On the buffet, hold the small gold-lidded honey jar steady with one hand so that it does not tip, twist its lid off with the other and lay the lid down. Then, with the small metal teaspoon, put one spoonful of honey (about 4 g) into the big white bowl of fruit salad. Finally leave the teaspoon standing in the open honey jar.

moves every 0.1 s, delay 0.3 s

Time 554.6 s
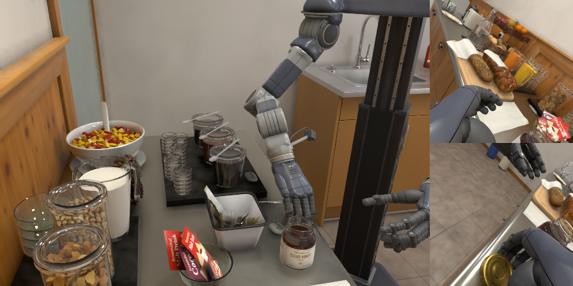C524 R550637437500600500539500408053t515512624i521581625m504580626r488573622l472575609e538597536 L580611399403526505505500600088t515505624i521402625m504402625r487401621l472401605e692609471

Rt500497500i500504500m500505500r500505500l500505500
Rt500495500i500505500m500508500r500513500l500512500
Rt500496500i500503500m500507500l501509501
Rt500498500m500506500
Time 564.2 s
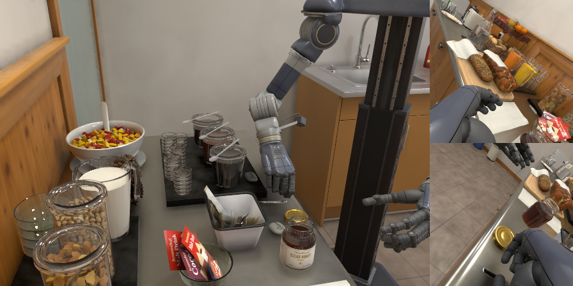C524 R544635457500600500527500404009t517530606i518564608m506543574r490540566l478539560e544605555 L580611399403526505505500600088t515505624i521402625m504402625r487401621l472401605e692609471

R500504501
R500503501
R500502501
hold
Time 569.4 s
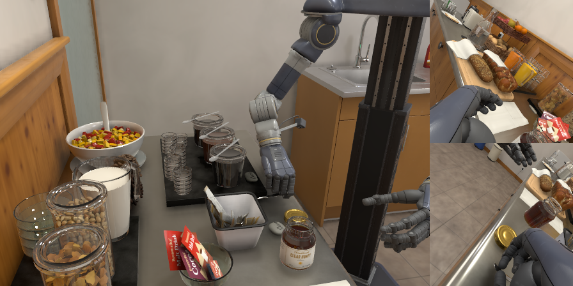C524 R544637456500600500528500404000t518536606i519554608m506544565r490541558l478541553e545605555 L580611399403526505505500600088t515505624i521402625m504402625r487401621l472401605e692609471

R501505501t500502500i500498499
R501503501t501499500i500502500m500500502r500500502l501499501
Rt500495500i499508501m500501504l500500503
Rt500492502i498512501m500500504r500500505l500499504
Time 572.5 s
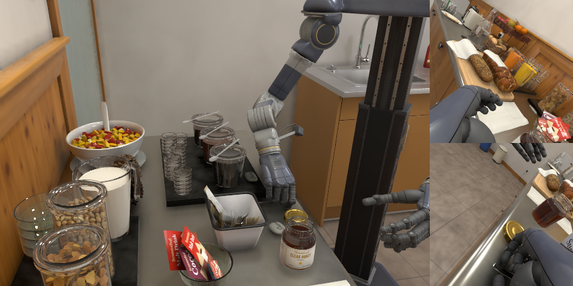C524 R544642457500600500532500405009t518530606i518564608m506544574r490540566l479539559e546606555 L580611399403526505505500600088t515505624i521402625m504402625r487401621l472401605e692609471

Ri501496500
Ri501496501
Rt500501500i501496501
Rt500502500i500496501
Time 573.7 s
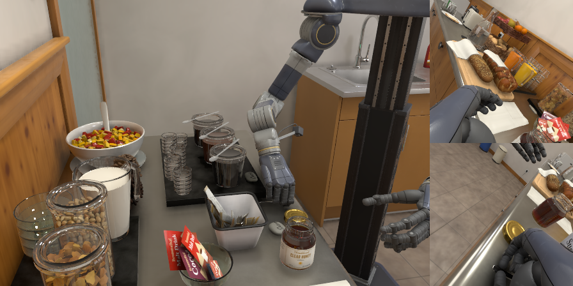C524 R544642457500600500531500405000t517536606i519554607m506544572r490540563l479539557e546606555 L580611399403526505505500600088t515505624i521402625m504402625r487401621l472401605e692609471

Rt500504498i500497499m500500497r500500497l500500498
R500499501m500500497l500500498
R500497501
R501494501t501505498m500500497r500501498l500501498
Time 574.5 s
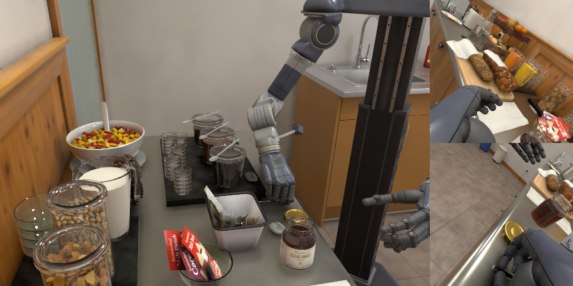C524 R544640457500600500532500405000t518535607i519554607m507544565r490541558l479541553e546606555 L580611399403526505505500600088t515505624i521402625m504402625r487401621l472401605e692609471

R500491501
R500494501
R501497501
hold
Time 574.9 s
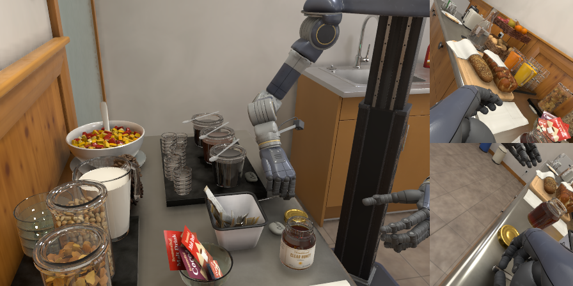C524 R544636457500600500531500405000t518536607i519554607m507545564r490542557l478541552e543604555 L580611399403526505505500600088t515505624i521402625m504402625r487401621l472401605e692609471

hold
R500505501
R500509501
R500510501
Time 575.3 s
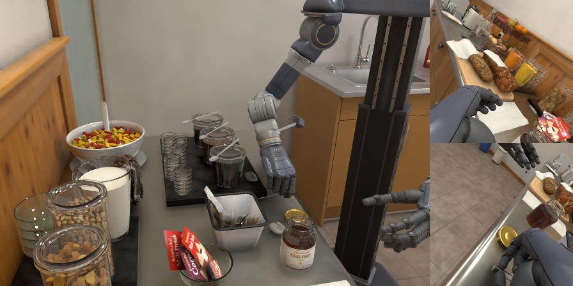C524 R544635457500600500531500405000t518536607i519554607m507545564r490543557l478541552e543604555 L580611399403526505505500600088t515505624i521402625m504402625r487401621l472401605e692609471

R501509501
R501507501
R500505501t500504498i500499500
Rt500501499
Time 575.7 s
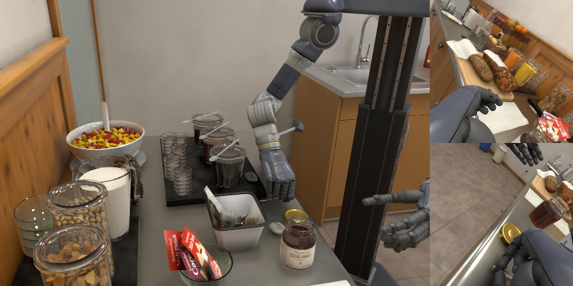C524 R544640457500600500532500405000t518536607i519553607m507545564r490543557l478541552e545605555 L580611399403526505505500600088t515505624i521402625m504402625r487401621l472401605e692609471

Rt500499500i500501500
Rt500498500i500502500
Rt500496501i499504500
Rt500494500i499508500m500500502r500499501l500500501
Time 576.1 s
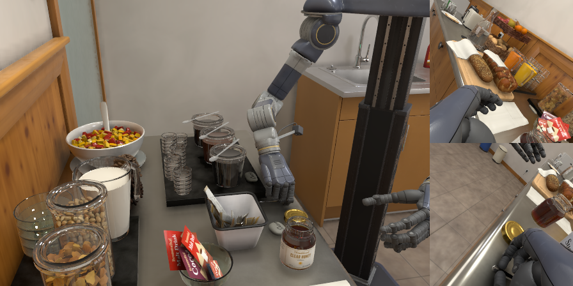C524 R544641457500600500531500405000t518535607i519554608m507545564r490543557l478541552e545606555 L580611399403526505505500600088t515505624i521402625m504402625r487401621l472401605e692609471

Rt500495500i499508500m500499505r500499502l501498503
Rt500498499i499506500m500500506r500497504l500499505
Rm500500506r500499506
Rm500499505l500500503
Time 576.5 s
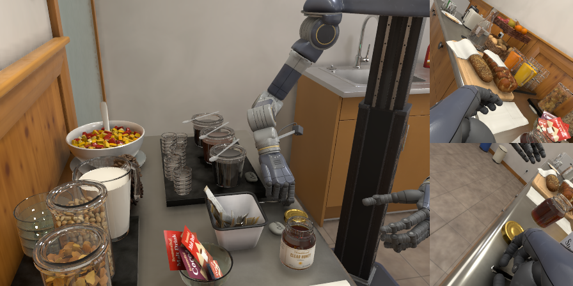C524 R544641457500600500531500405008t517530607i518561607m507544566r490542558l479540553e545606555 L580611399403526505505500600088t515505624i521402625m504402625r487401621l472401605e692609471

Rr499501503
Rm500500502r500500502l500500502
Rr500500502
hold
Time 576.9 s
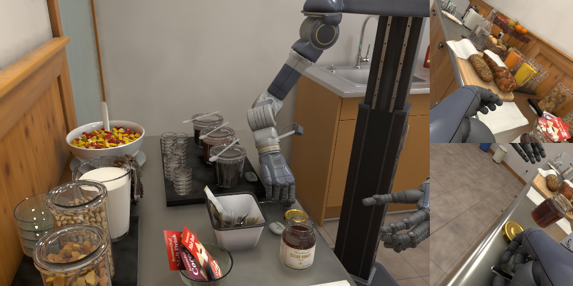C524 R544641457500600500531500405009t517530606i518564608m507543573r490541564l478539558e545606555 L580611399403526505505500600088t515505624i521402625m504402625r487401621l472401605e692609471

Rl501500501
R501499501500499500500
R500498503500497500500
R499496506499496500500
R498496508499497500500
R498498509
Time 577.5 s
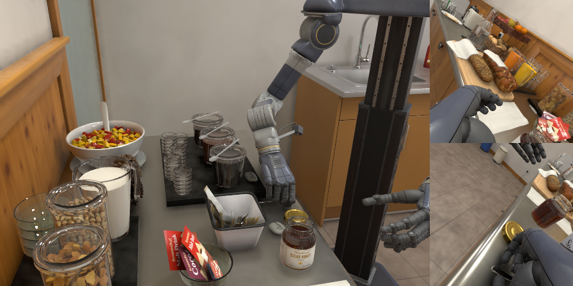C524 R544641457500600500534500406010t517530606i518564608m507544574r490541566l479539560e545605555 L580611399403526505505500600088t515505624i521402625m504402625r487401621l472401605e692609471

R497499508
R498500507
R499502505
R500503502
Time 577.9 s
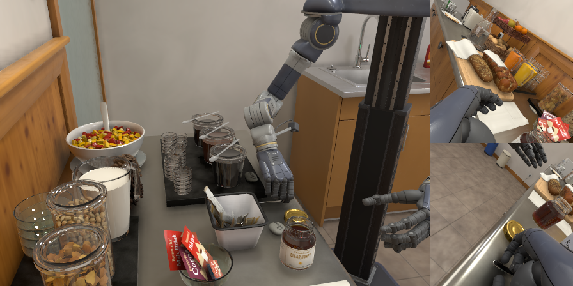C524 R543640460500600500536500407010t517530606i518564608m507544574r490541566l479539560e546606558 L580611399403526505505500600088t515505624i521402625m504402625r487401621l472401605e692609471

R500503501
R500502501
R500501501
hold
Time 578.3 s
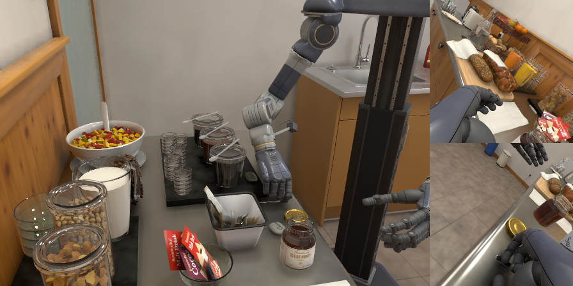C524 R543641462500600500536500407010t517530606i518564608m507544574r490541566l479539560e547606558 L580611399403526505505500600088t515505624i521402625m504402625r487401621l472401605e692609471

R501498501
R501496500i500501501
R502496497
R503497494
R504499492
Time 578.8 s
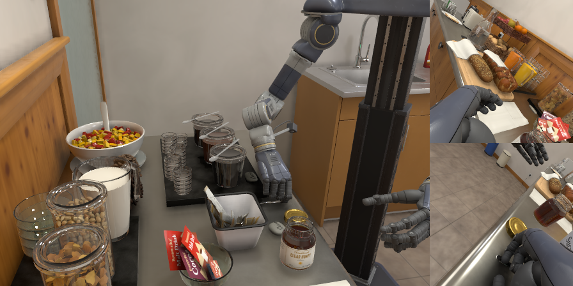C524 R543641462500600500536500407010t517530606i518564607m507544574r490541566l479539560e547606558 L580611399403526505505500600088t515505624i521402625m504402625r487401621l472401605e692609471

R504501493
R503502496
R502502498
R501501500
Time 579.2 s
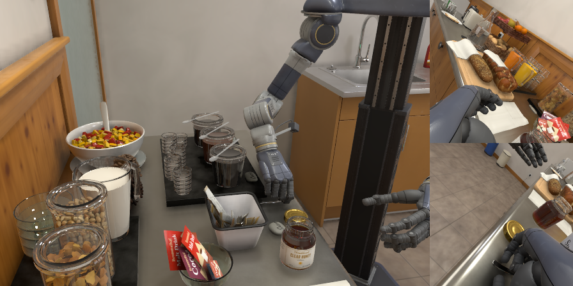C524 R544640458500600500536500407010t517530606i518565608m507544574r490541566l479539560e545605556 L580611399403526505505500600088t515505624i521402625m504402625r487401621l472401605e692609471

hold
hold
R500500501500498500500
R500501501500496500500
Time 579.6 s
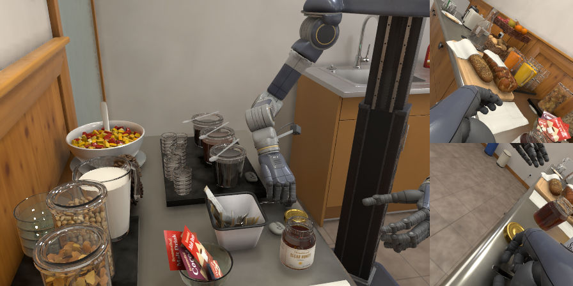C524 R544641457500600500536500407010t517530606i518565608m507544574r490541566l479539560e545606555 L580611399403526505505500600088t515505624i521402625m504402625r487401621l472401605e692609471

R500502500500497501500
hold
R500500501500499500500
Rt500504500i500496500
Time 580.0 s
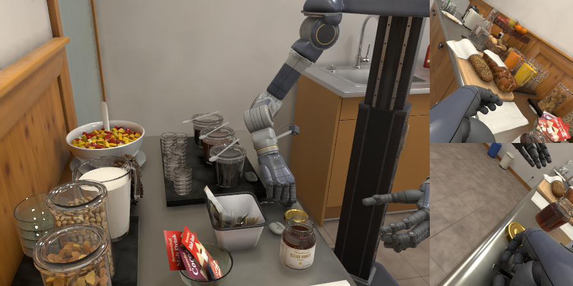C524 R544642457500600500539500408010t517530606i518565608m507544574r490541566l479539560e545605555 L580611399403526505505500600088t515505624i521402625m504402625r487401621l472401605e692609471

Rt500505500i500495500
Ri500495500
R501500501i501495500
Rt500501500i501495500
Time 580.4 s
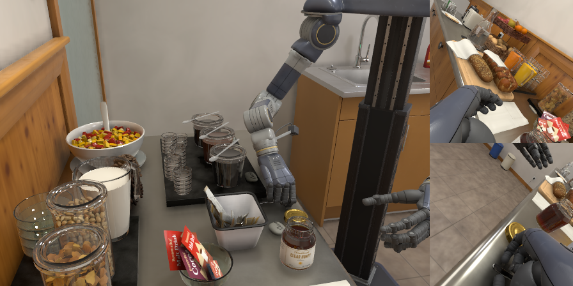C524 R544642457500600500540500408005t518532606i518562608m507544574r490541566l479539560e544605555 L580611399403526505505500600088t515505624i521402625m504402625r487401621l472401605e692609471

Rt500501500i501495500
Rt500502500i500496500
Rt500503500i500496500
Rt500500499i500499500
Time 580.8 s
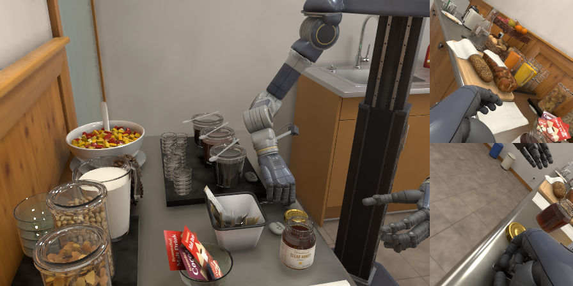C524 R544642457500600500540500408000t517535606i519556608m507544574r490541566l479539560e544605555 L580611399403526505505500600088t515505624i521402625m504402625r487401621l472401605e692609471

Rt501502498i501498498m500500499r500500498l500500498
Rt501503497i501497497m500500497r500500497
Rt500504498i500496498l500500497
Ri500496499m500500497r500500497
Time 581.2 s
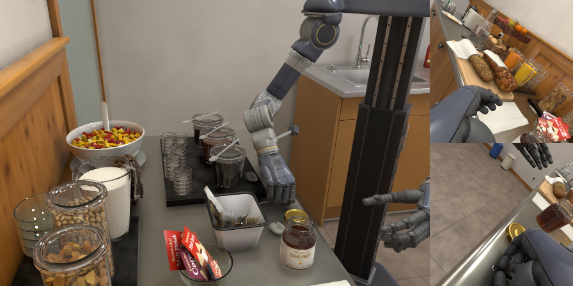C524 R544642457500600500540500408000t517535606i519555608m507544574r490541566l479539559e544605555 L580611399403526505505500600088t515505624i521402625m504402625r487401621l472401605e692609471

Rm500500497r500500497l501500498
Rm500500497r500500497l501501498
hold
R500499501i501496498m500500497r500500497l500500498
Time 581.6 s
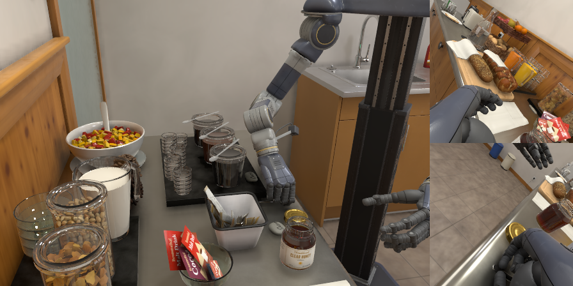C524 R544642457500600500540500408000t518535606i519554608m507544570r490540562l479539556e544605555 L580611399403526505505500600088t515505624i521402625m504402625r487401621l472401605e692609471

R500498501
R500497501m500500497r499501498l500500498
R501495501
R501493501
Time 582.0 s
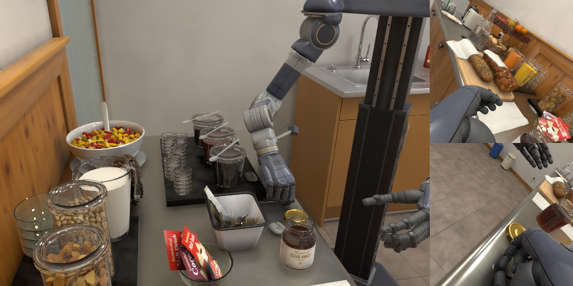C524 R544642457500600500540500408000t518535606i519554608m507544566r491540559l479540554e544605555 L580611399403526505505500600088t515505624i521402625m504402625r487401621l472401605e692609471

R500492501r500501499l500501499
R500492501
R501492501
R501491501
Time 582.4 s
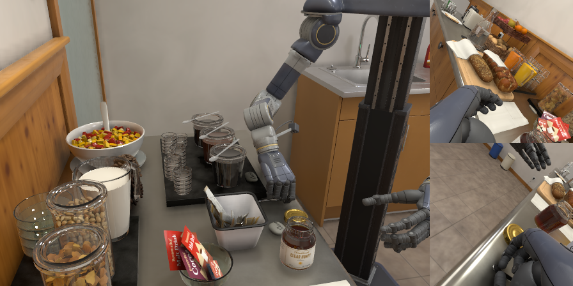C524 R544639457500600500540500408000t518535606i519554608m507544565r490541558l478540552e544604554 L580611399403526505505500600088t515505624i521402625m504402625r487401621l472401605e692609471

R500492500
R500495500
R501498501
hold
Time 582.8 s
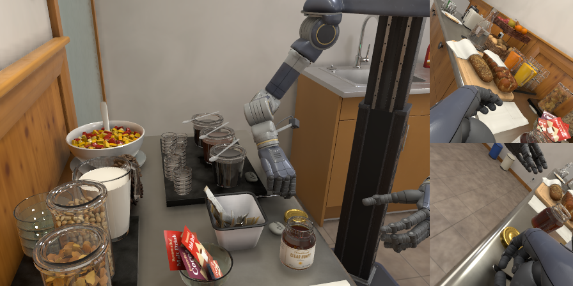C524 R544636457500600500540500408000t518535606i519554608m507544565r490542557l478541552e542604554 L580611399403526505505500600088t515505624i521402625m504402625r487401621l472401605e692609471

hold
R501495501
R501489501e492495498
R500480501
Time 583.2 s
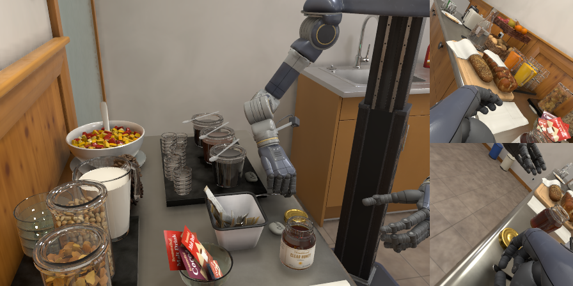C524 R544635457500600500540500408000t518535606i519554608m507544565r490542557l478541552e542603554 L580611399403526505505500600088t515505624i521402625m504402625r487401621l472401605e692609471

R500473501
R501467500
R501464498500501500500
R504466492499504498500
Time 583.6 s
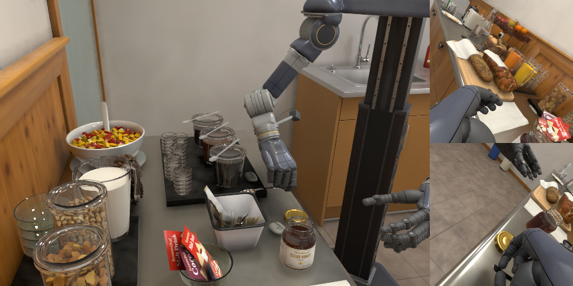C524 R544628457500600500540500408000t518535606i519554608m507544565r490542557l478541552e539601553 L580611399404526505505500600088t515505624i521402625m504402625r487401621l472401605e692609471

R507469485499507497500
R510473476499511496500
R513476468498514494500
R514479465497516493500e498489474
